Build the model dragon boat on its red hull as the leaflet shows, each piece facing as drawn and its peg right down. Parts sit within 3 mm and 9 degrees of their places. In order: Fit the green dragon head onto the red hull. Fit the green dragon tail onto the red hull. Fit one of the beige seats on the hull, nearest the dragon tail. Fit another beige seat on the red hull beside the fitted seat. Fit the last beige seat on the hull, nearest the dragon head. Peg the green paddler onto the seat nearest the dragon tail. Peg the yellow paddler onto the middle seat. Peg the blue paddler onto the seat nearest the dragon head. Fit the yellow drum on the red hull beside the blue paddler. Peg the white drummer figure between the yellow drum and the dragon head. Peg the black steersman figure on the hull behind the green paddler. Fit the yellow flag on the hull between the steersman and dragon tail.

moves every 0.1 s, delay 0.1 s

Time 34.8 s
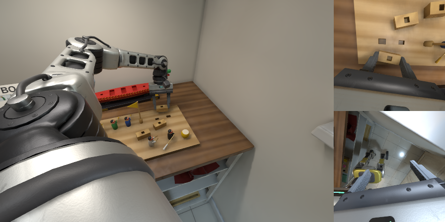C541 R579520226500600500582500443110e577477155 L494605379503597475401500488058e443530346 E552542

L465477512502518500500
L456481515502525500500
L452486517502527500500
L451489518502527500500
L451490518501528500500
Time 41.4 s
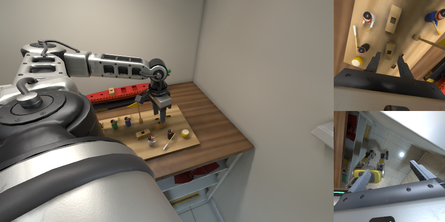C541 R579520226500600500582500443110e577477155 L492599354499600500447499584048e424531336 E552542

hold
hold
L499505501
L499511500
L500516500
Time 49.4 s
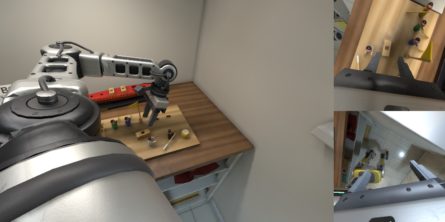C541 R579520226500600500582500443110e577477155 L479596343462591482456500590048e431533340 E552542

L497511496
hold
hold
hold
L498506500
L496511499
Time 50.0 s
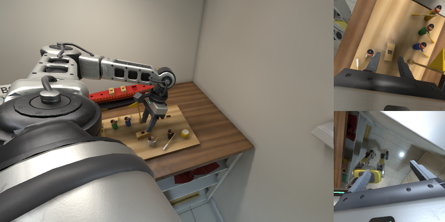C541 R579520226500600500582500443110e577477155 L478600341462590480454500589048e430533340 E552542

L494516497
L492518496501500500500
L493515497
L496510498
L499505499
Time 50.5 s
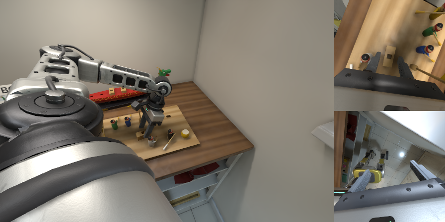C541 R579520226500600500582500443110e577477155 L475608340462591481454499589048e429534339 E552542

hold
hold
L500500500500500500460
L500500500500500500460
L500500500500500500472
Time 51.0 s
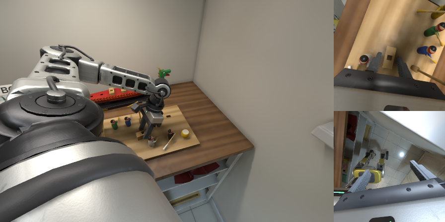C541 R579520226500600500582500443110e577477155 L475609339462591481454499589028e429534339 E552542

hold
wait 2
L501494500
L504488502500501499500
L513482508500506498500
L521478517500511497500
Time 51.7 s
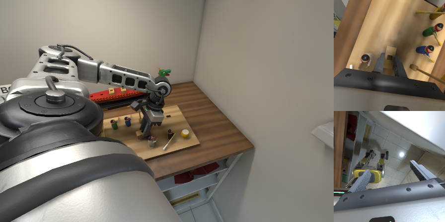C541 R579520226500600500582500443110e577477155 L476606340463591481455500589025e429533339 E552542

L520481532500519495500e513498508
L512488544500526494500e508496506
L499492549500529494500
L489493550501530495500
L482492549502531496500
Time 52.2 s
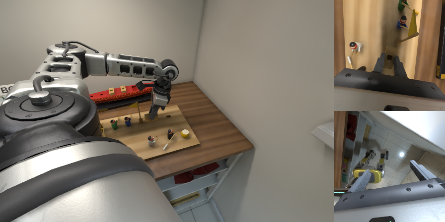C541 R579520226500600500582500443110e577477155 L482598358466594495492503600025e433532341 E552542

L478491548502531497500
L476491547502530499500
L475490546503530500500
L474490545503531501500
L474490545504531502500
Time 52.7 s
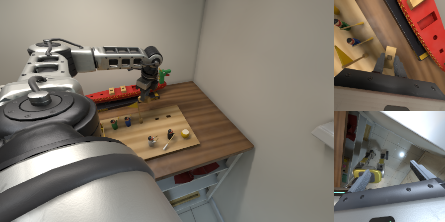C541 R579520226500600500582500443110e577477155 L472593382473595513543500590025e426531337 E552542

L474491545504530503500
L475492545504530504500
L476495544505528505500
L478500539505524505500
L486508525503515503500
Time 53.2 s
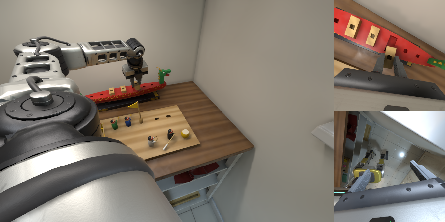C541 R579520226500600500582500443110e577477155 L457588410482592535588499548025e422530335 E552542

L494513510
L499510502
hold
hold
hold
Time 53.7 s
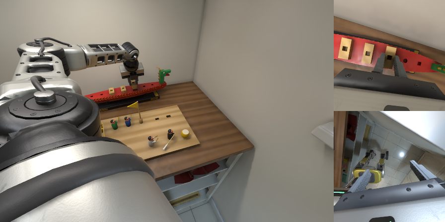C541 R579520226500600500582500443110e577477155 L453592416485591539593500536025e423530335 E552542

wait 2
L501502499
L501505499501500500500
L501506500
L500505500
L500505500
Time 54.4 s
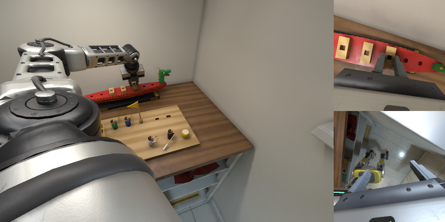C541 R579520226500600500582500443110e577477155 L453594416485590540593500536025e423530335 E552542

L500506500
L500506500
L500506500
L500505500
L501503500
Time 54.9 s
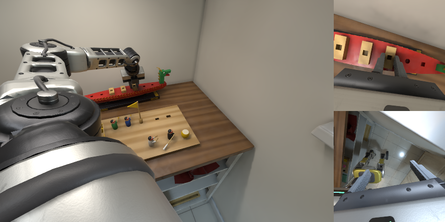C541 R579520226500600500582500443110e577477155 L453598416485590540593500536025e423530336 E552542

hold
hold
L500502500500500500515
hold
hold
hold
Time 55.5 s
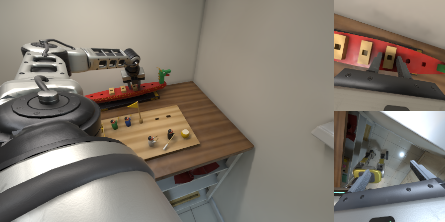C541 R579520226500600500582500443110e577477155 L453598416485590540593500536040e424531336 E552542

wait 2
L501492497
L502484492499499500500
L499481481499492496500
L494483470498484492500e479496484
L491489463497478489500e477498481
